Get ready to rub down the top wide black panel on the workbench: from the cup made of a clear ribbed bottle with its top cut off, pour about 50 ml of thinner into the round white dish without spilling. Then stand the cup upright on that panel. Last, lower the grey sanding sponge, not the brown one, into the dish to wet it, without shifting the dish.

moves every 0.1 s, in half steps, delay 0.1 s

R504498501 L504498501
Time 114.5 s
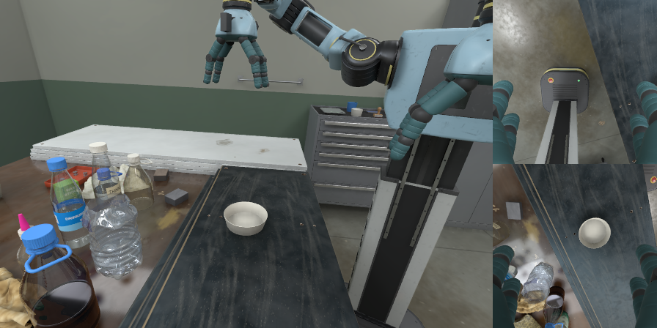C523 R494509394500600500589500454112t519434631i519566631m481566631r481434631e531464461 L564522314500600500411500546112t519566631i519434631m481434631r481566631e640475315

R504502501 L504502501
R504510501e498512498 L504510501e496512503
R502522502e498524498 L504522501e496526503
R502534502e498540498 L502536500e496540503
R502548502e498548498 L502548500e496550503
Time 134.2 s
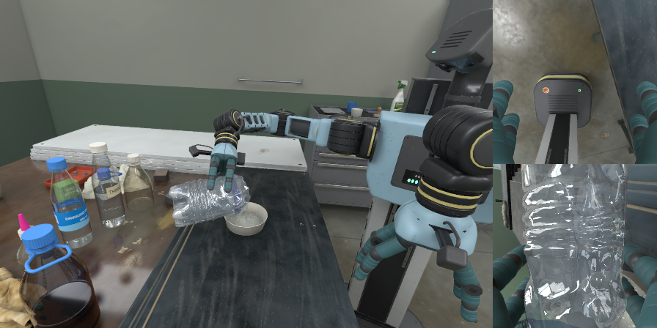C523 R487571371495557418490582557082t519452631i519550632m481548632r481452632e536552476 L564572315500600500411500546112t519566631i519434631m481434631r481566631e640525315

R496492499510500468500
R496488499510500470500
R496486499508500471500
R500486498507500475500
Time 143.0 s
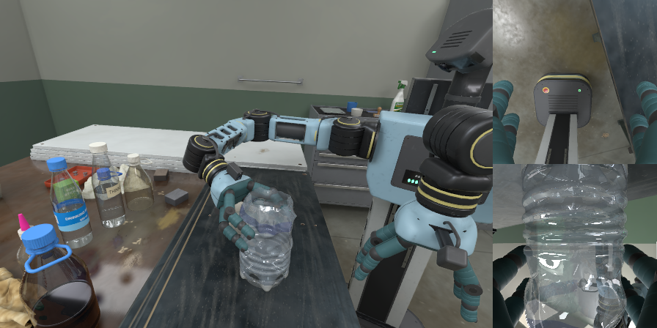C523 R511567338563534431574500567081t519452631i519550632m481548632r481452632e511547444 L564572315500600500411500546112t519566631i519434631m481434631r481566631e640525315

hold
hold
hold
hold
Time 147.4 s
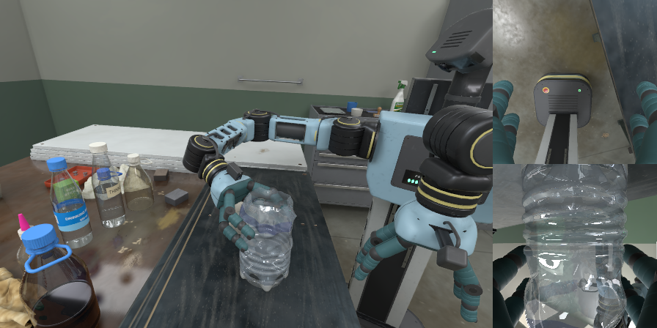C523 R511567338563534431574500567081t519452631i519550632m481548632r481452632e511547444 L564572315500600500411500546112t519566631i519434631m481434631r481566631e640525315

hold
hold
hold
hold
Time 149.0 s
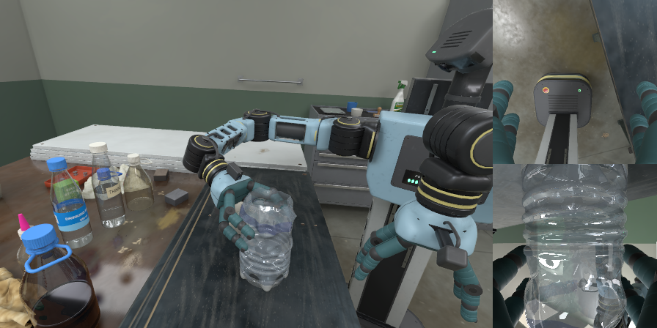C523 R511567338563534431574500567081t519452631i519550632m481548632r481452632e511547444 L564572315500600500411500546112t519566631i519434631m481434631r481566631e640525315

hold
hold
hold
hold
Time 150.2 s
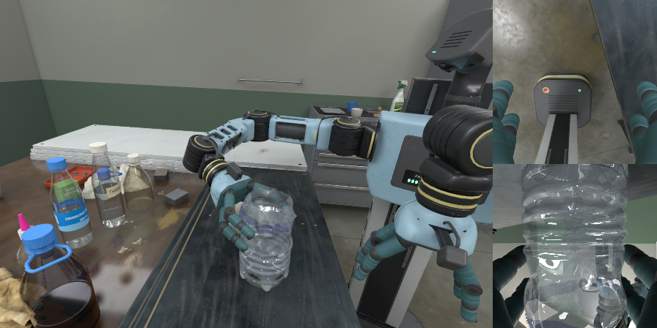C523 R511567338563534431574500567083t519451631i519550631m481548632r481452632e511547444 L564572315500600500411500546112t519566631i519434631m481434631r481566631e640525315

Rt500496500i500504500m500504500r500496500
Rt500489500i500511500m500511500r500489500
Rt500488500i500512500m500513500r500488500
Rt500492500i500506500m500508500r500492500
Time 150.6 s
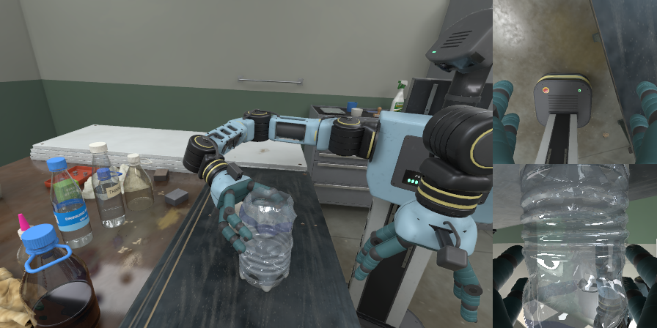C523 R511567338563534431574500567099t519443631i519558631m481556632r481444632e511547444 L564572315500600500411500546112t519566631i519434631m481434631r481566631e640525315

Rt500498500
Rt500501500
hold
hold
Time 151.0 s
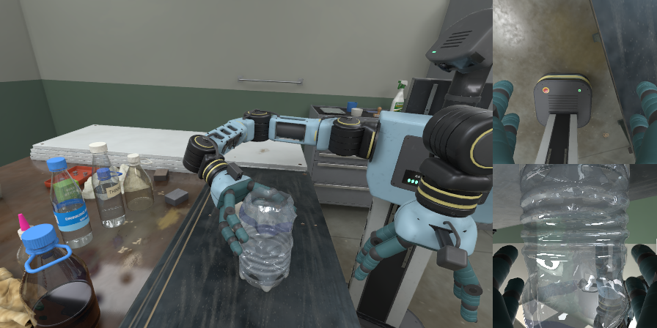C523 R511567338563534431574500567107t519439631i519561631m481561632r481438632e511547444 L564572315500600500411500546112t519566631i519434631m481434631r481566631e640525315

R499494506
R492486513
R479474527
R467462539
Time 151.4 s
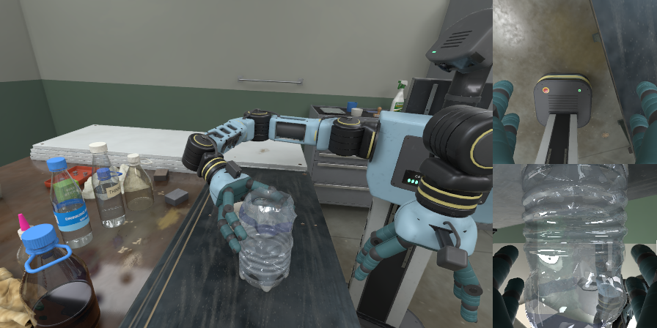C523 R510566339563534430574500567106t519439631i519561631m481561632r481438632e512547445 L564572315500600500411500546112t519566631i519434631m481434631r481566631e640525315

R455450553502500500500
R446444564502502500500
R443448574506508499500
R443456582508514501500
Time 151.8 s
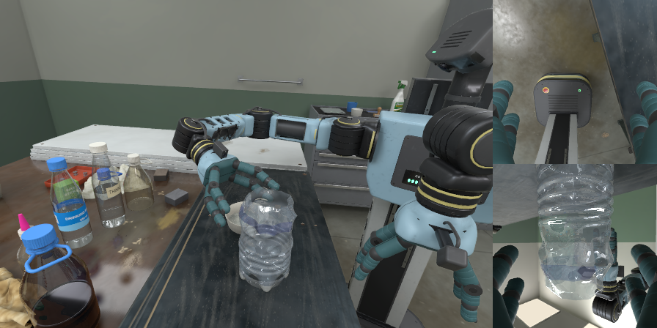C523 R502558347563535430574500567106t519439631i519561631m481561632r481438632e513546447 L564572315500600500411500546112t519566631i519434631m481434631r481566631e640525315

R441470589514522502500e520500544
R442482595518530502500e527504551
R442492597523536503500e532504556
R443496599525540503500e534504554
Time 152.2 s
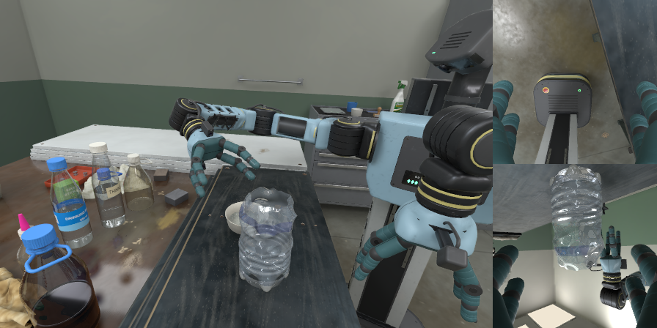C523 R492554362553541426583495556106t519439631i519561631m481561632r481438632e516546454 L564572315500600500411500546112t519566631i519434631m481434631r481566631e640525315

R443498601525540503500
R443502601525540503500
R443504599525540503500
R442508597525542503500
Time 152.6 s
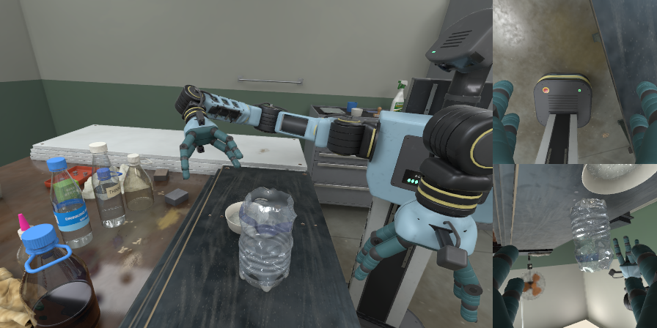C523 R481554378535552422593490535106t519439631i519561631m481561632r481438632e522546463 L564572315500600500411500546112t519566631i519434631m481434631r481566631e640525315

R446516594527542502500
R448524592527542502500
R451534587527542502500
R453542585525540503500e530494526
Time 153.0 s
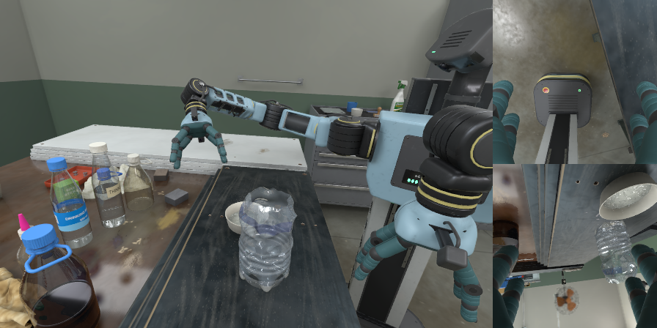C523 R472558394516563424599488510106t519439631i519561631m481561632r481438632e528544469 L564572315500600500411500546112t519566631i519434631m481434631r481566631e640525315

R453546583525540505500e530494524
R452550581525542505500e525494521
R452550581527542504500
R454552581527542502500
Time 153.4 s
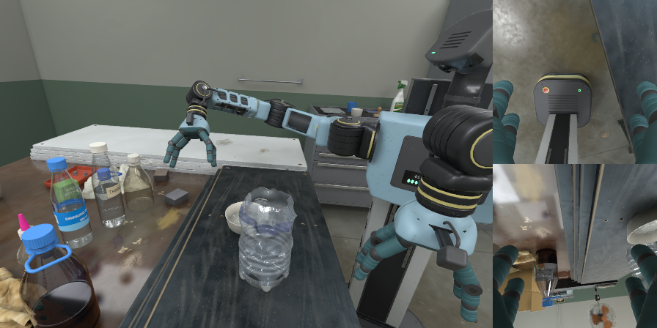C523 R463566407497573432598490485106t519439631i519561631m481561632r481438632e533543473 L564572315500600500411500546112t519566631i519434631m481434631r481566631e640525315

R454550579527542502500
R454550579525540503500
R459546572523538503500
R464540563521532503500
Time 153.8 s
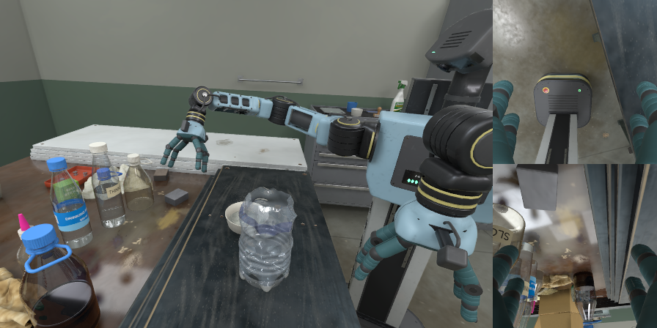C523 R454575421483582446592494462106t519439631i519561631m481561632r481438632e536541475 L564572315500600500411500546112t519566631i519434631m481434631r481566631e640525315

R474530548517526504500
R482520533512518502500
R492510517
R497504508
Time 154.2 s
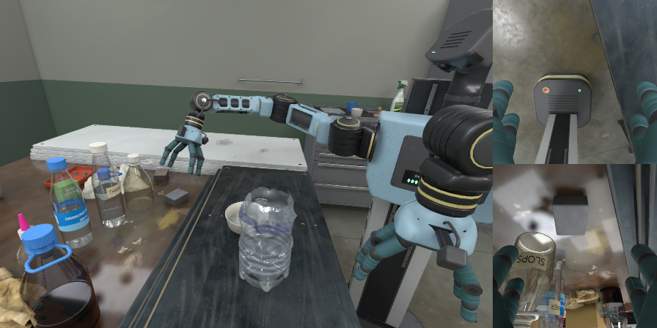C523 R450580428475586456586499450106t519439631i519561631m481561632r481438632e537538476 L564572315500600500411500546112t519566631i519434631m481434631r481566631e640525315

hold
hold
hold
hold
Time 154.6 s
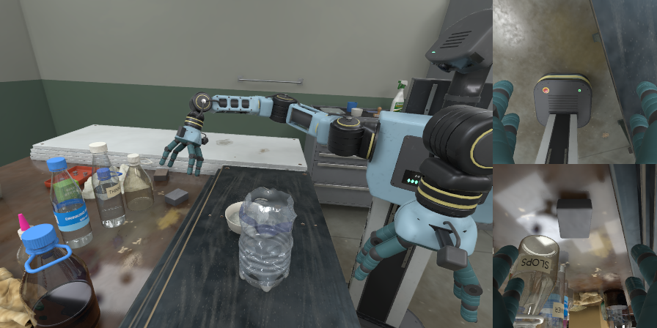C523 R449581429474587457585500448106t519439631i519561631m481561632r481438632e537538476 L564572315500600500411500546112t519566631i519434631m481434631r481566631e640525315

hold
hold
hold
hold
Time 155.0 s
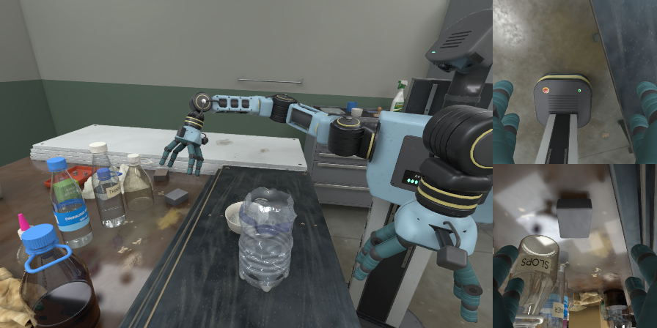C523 R449581429474587457585500448106t519439631i519561631m481561632r481438632e537538476 L564572315500600500411500546112t519566631i519434631m481434631r481566631e640525315

hold
hold
hold
hold
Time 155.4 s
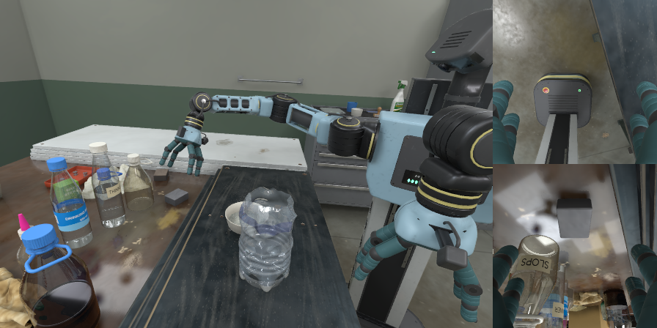C523 R449580429474587457585500448106t519439631i519561631m481561632r481438632e537538476 L564572315500600500411500546112t519566631i519434631m481434631r481566631e640525315

hold
hold
hold
hold
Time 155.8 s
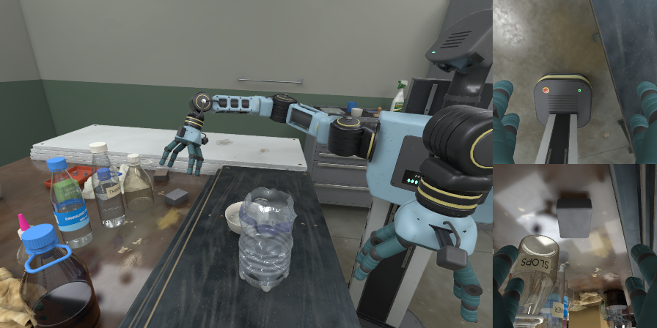C523 R449580429474587457585500448106t519439631i519561631m481561632r481438632e537538476 L564572315500600500411500546112t519566631i519434631m481434631r481566631e640525315

hold
hold
hold
hold
